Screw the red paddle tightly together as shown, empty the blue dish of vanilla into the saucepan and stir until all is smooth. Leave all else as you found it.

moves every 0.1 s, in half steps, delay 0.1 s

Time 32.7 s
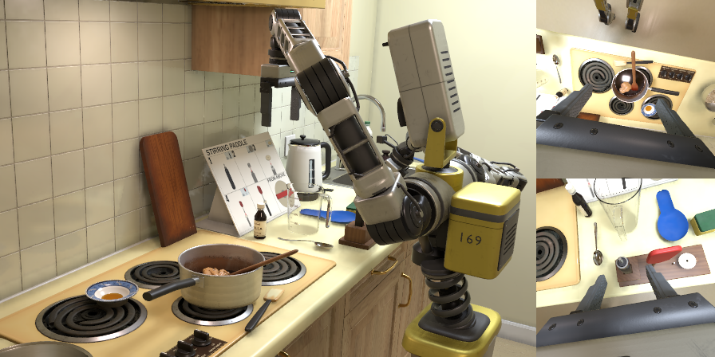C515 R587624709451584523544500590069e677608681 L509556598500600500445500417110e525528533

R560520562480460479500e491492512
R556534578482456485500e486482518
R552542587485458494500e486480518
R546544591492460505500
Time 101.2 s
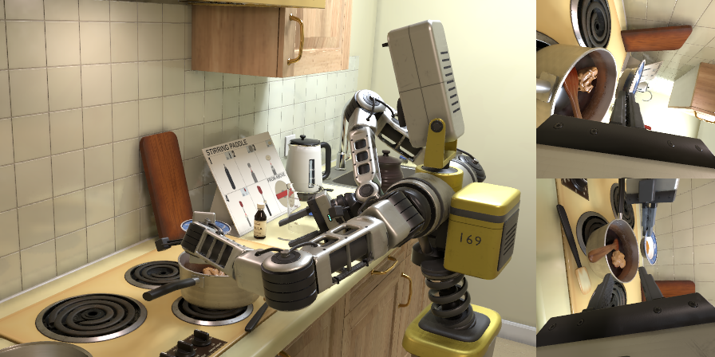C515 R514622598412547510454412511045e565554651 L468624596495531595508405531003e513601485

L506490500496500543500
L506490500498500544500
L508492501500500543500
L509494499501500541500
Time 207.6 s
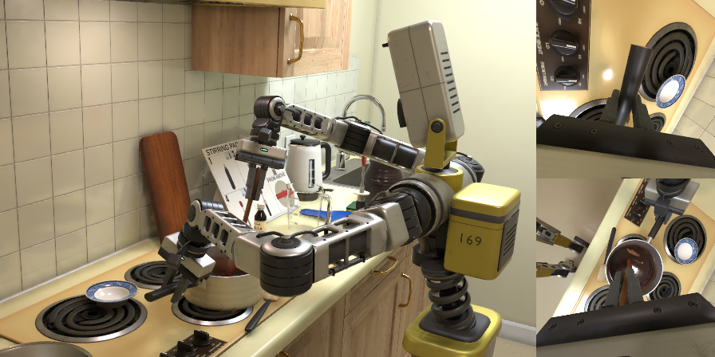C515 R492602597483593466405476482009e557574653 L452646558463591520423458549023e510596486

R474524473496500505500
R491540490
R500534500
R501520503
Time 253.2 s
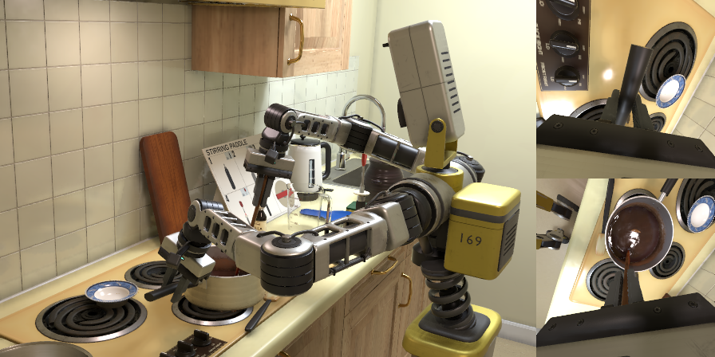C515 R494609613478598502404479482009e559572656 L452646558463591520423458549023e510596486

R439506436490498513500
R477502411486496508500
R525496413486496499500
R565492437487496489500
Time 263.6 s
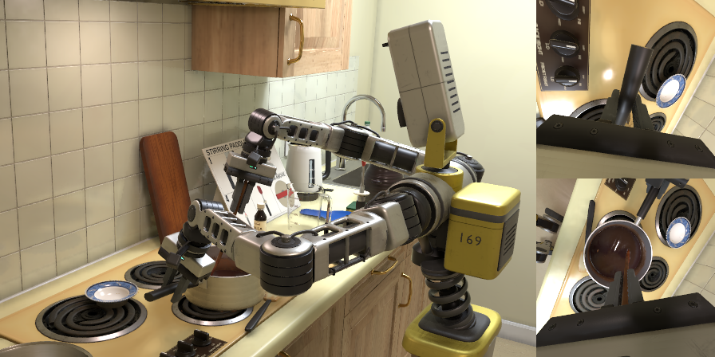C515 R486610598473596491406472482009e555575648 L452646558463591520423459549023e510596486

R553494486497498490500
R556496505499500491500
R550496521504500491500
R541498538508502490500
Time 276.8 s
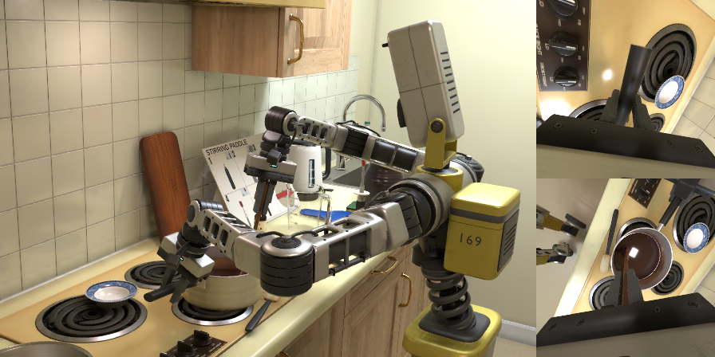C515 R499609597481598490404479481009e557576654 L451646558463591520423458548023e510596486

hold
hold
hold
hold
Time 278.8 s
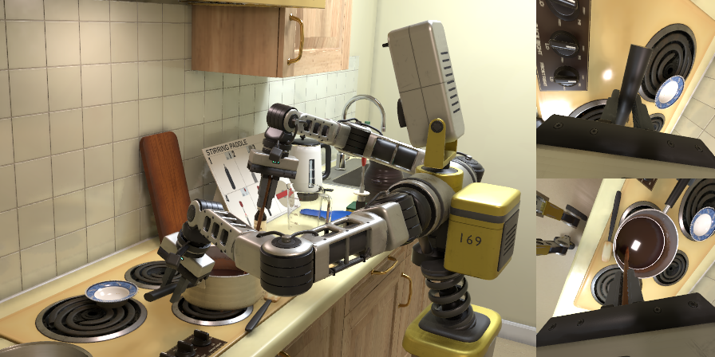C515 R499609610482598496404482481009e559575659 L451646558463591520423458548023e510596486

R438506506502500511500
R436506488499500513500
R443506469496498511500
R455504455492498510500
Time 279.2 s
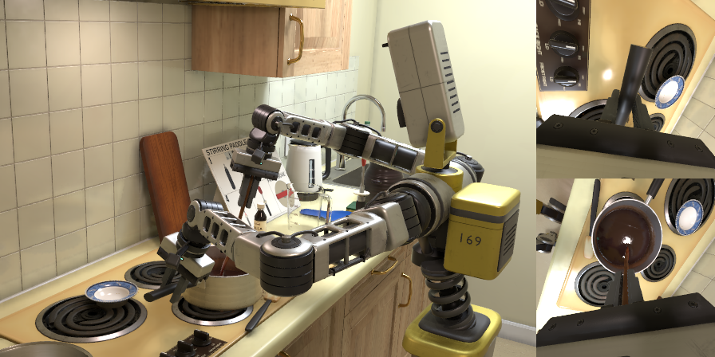C515 R486610610476597497405476482009e556575651 L451646558463591520423458548023e510596486

R475502443488498508500
R494504438484496507500
R517506440484494502500
R540506451487494495500
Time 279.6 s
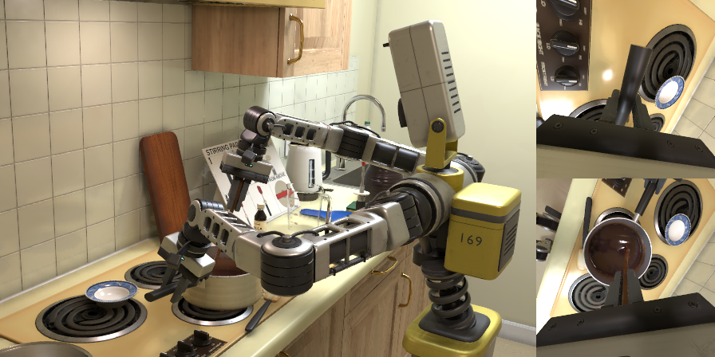C515 R483609599473596492406472482009e555575645 L452646558463591519423458548023e510596486

R558504471489496489500
R569502493493498484500
R566496517499500487500e508510540
R558494533504500489500e512504541
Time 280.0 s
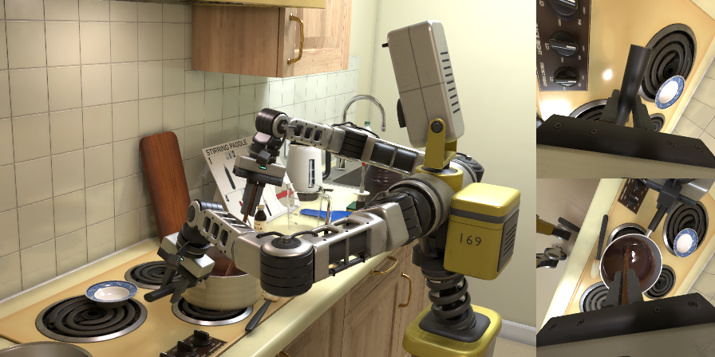C515 R495609595479597487404477481009e556577652 L451646558463591520423458548023e510596486

R539496549507502492500
R519498557510502495500
R495502556511502500500
R474502550511502504500
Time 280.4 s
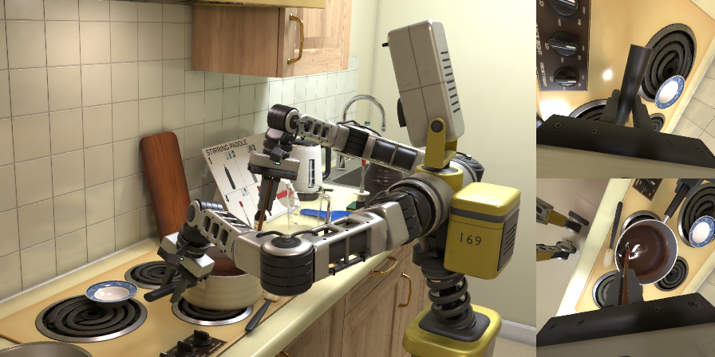C515 R502609605484598493403482481009e559576659 L451646558463591520423458548023e510596486

R453504538507502509500
R441504520504502512500
R436506499500500511500
R437504480496500511500
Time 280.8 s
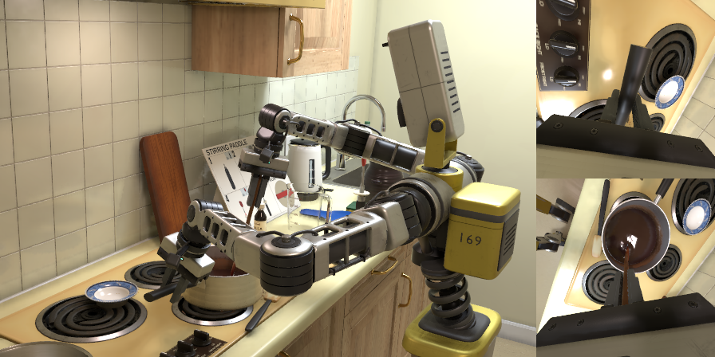C515 R491610612477597498404477482009e558576655 L451646558463591520423458548023e510596486

R448504463494498510500
R466504450493498508500
R487502439490496505500
R505504438484496502500
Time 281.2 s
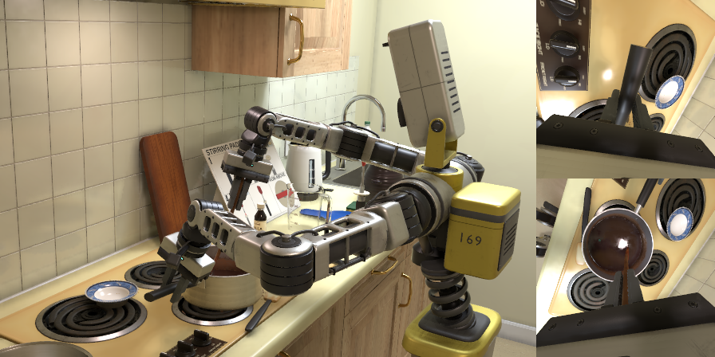C515 R483610604473596495406473482009e555575645 L452645558463591519423458548023e510596486

R527504446484496498500
R548502459486496492500
R566500481491496486500
R573500501497498481500
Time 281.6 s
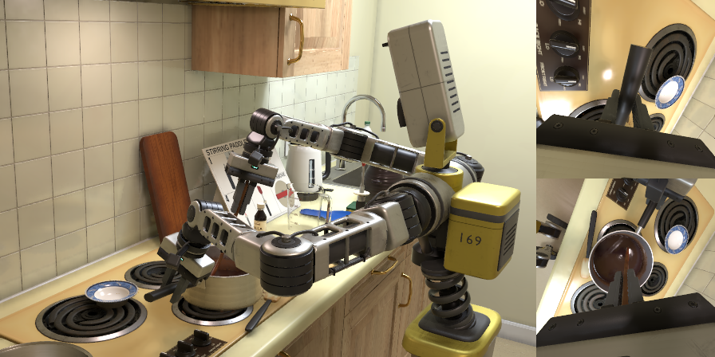C515 R489609595473596488406472482009e555576649 L451646558463591520423458548023e510596486

R564496523501500486500
R553496540506500490500
R531498553509502493500
R510500557512502496500
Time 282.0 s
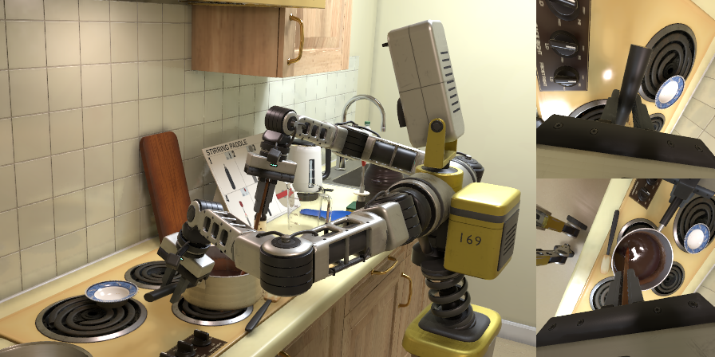C515 R501609600483598490404481481009e558576657 L451646558463591520423458548023e510596486

R485500554510502502500
R465502546508502507500
R447504531505502510500
R437504512502500511500
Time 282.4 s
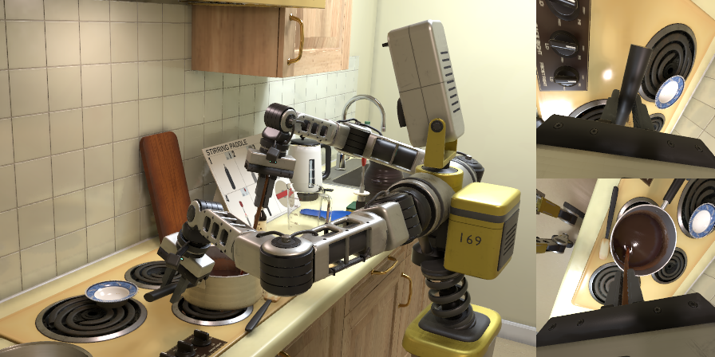C515 R497609611480598497404480481009e559575659 L451646558463591520423458548023e510596486

R437504490500500511500
R442504473496500511500
R455504455492498510500
R472504444491498507500
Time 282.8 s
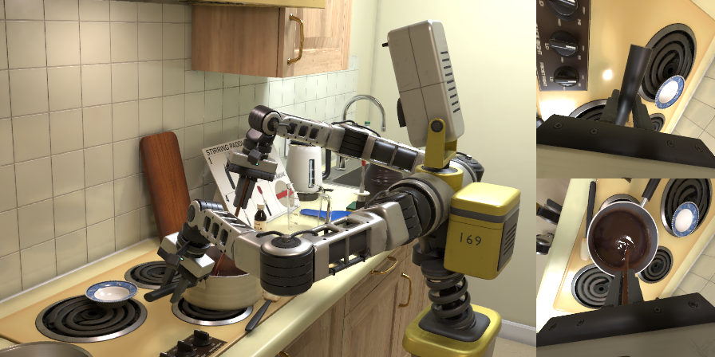C515 R484610608474596496405474482009e555576649 L451646558463591520423458548023e510596486

R496502438488496504500
R514504441485496500500
R536504452485494494500
R556502466487496489500
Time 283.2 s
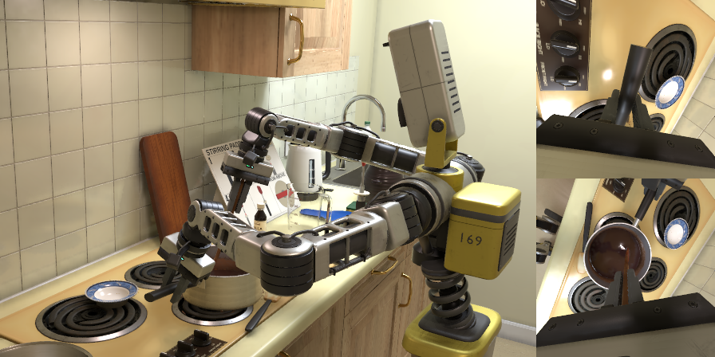C515 R485610597473596491406471482009e555576646 L452646558463591520423458548023e510596486

R569498488493498484500e505512530
R574500509498498482500
R562502533505500483500
R544498547509502488500
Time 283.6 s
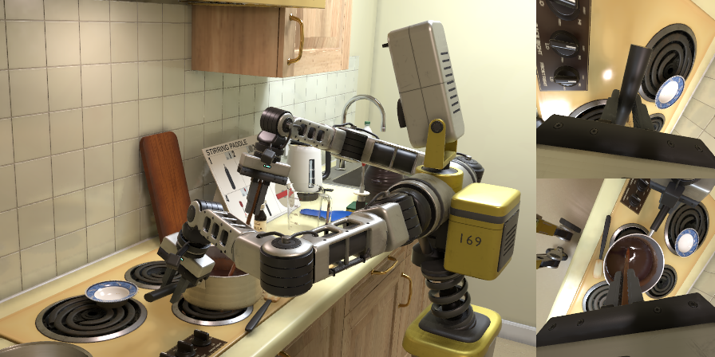C515 R498609596480597487404478481009e557577654 L451646558463591520423458548023e510596486

R522496554510502495500
R502498556511502500500
R478502551509502504500
R458504542508502507500
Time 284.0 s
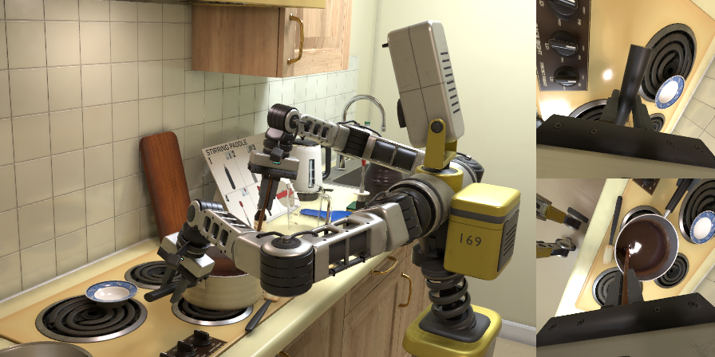C515 R501609608483598495403482481009e559576659 L451646558463591520423458548023e510596486

R442504522505500510500
R434504504500500511500
R437506484498500512500
R447506466496500511500
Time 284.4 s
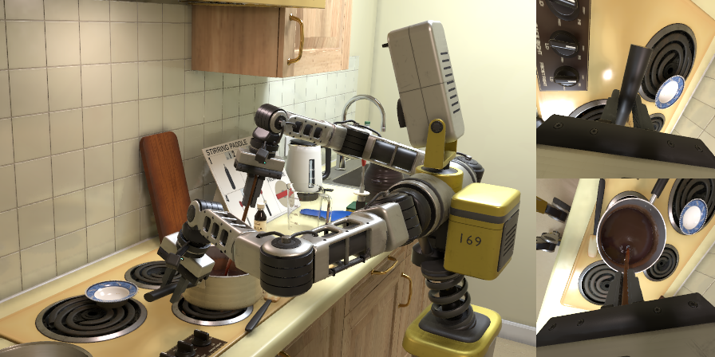C515 R488610611477597497405476482009e557576653 L451646558463591520423458548023e510596486

R463504451493498508500
R482500441490496505500
R506498440487496501500
R530498445486496497500
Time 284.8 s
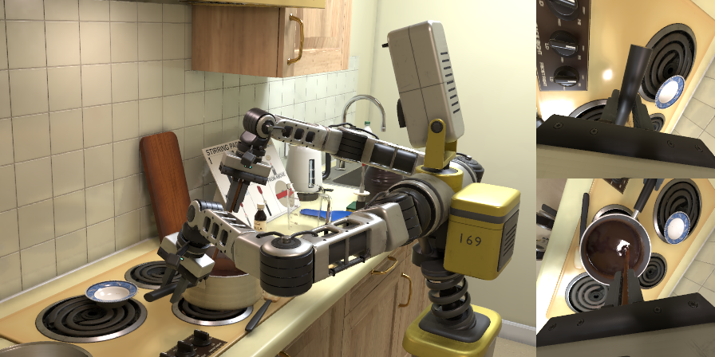C515 R482610601472596493406471482009e555576645 L451646558463591520423458548023e510596486

R551500458487496489500
R563500477491496484500
R565500504498498484500
R555500524501500486500
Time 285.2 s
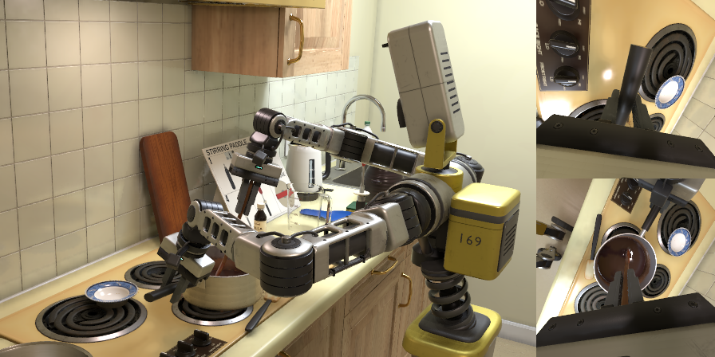C515 R492609594476596487405474481009e556577650 L451646558463591520423458548023e510596486

R532500521
hold
R504504501
hold
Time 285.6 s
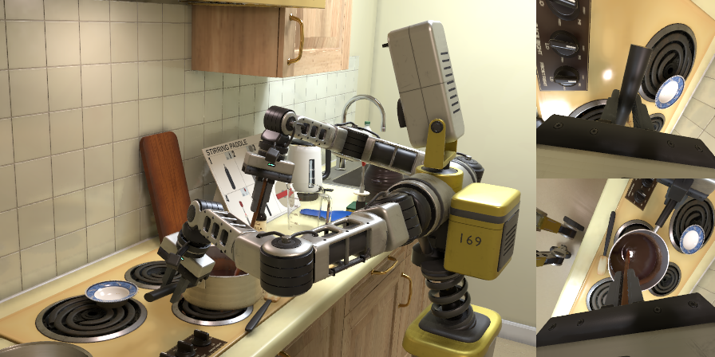C515 R497609597479597488404477481009e557577654 L451646558463591520423458548023e510596486

hold
hold
hold
hold
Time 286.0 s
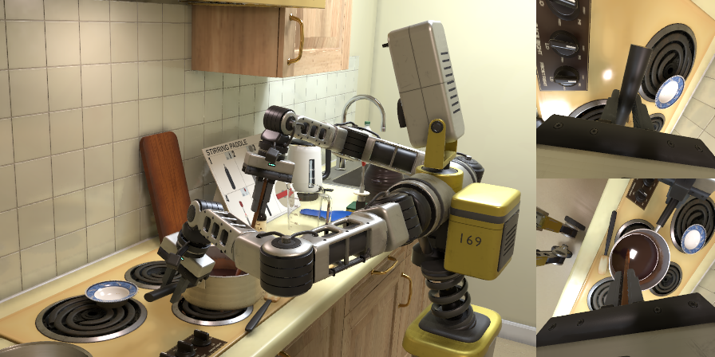C515 R498609598480597488404478481009e557577654 L451646558463591520423458548023e510596486

hold
hold
hold
hold
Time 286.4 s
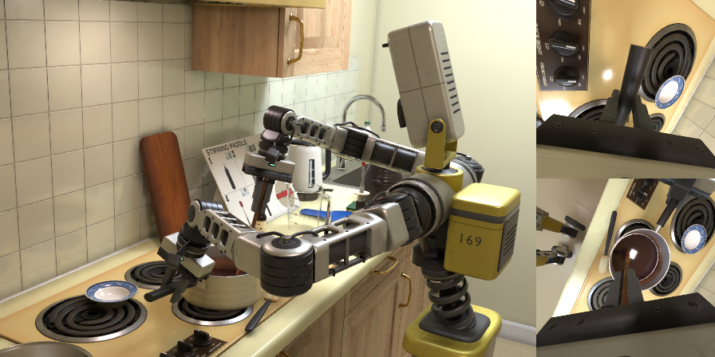C515 R498609597480597488404478481009e557577654 L451646558463591520423458548023e510596486

hold
hold
hold
hold
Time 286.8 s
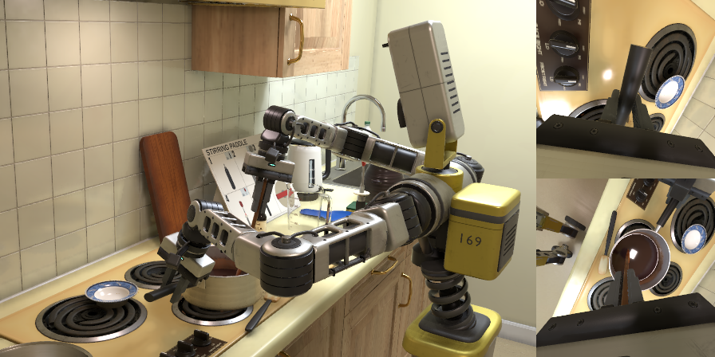C515 R498609598480597488404478481009e557577654 L451646558463591520423458548023e510596486

hold
hold
hold
hold
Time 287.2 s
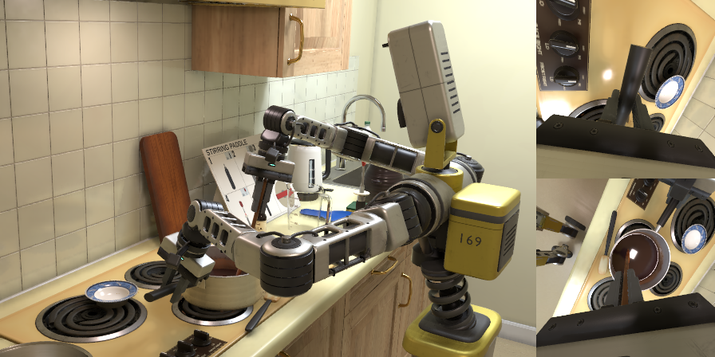C515 R498609598480597488404478481009e557577654 L451646558463591520423458548023e510596486

hold
hold
hold
hold
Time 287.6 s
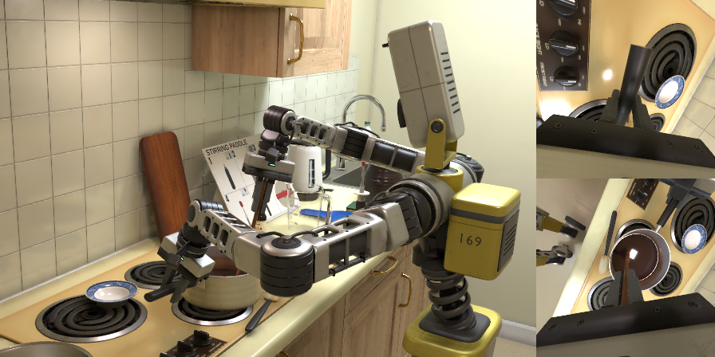C515 R498609598480597488404478481009e557577654 L451646558463591520423458548023e510596486

hold
hold
hold
hold
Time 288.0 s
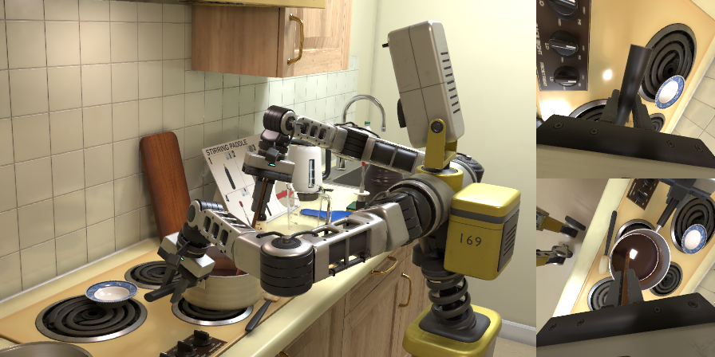C515 R498609598480597488404478481009e557577654 L451646558463591520423458548023e510596486

hold
hold
hold
hold
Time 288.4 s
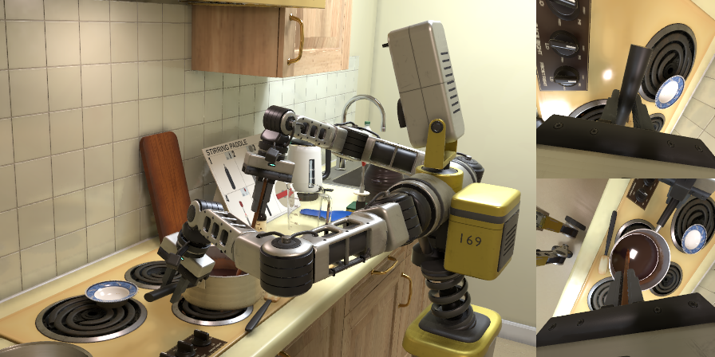C515 R498609598480597488404478481009e557577654 L451646558463591520423458548023e510596486

hold
hold
hold
hold
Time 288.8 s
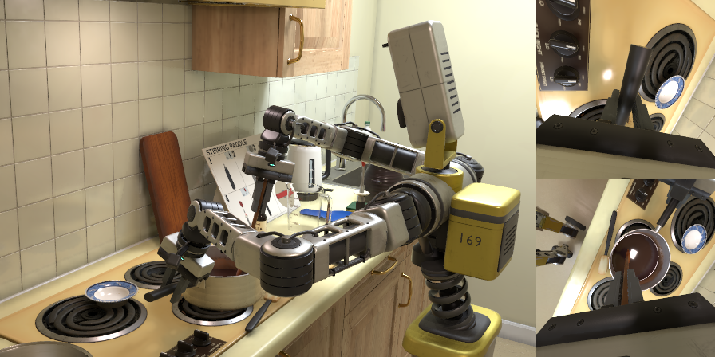C515 R498609598480597488404478481009e557577654 L451646558463591520423458548023e510596486

hold
hold
hold
hold
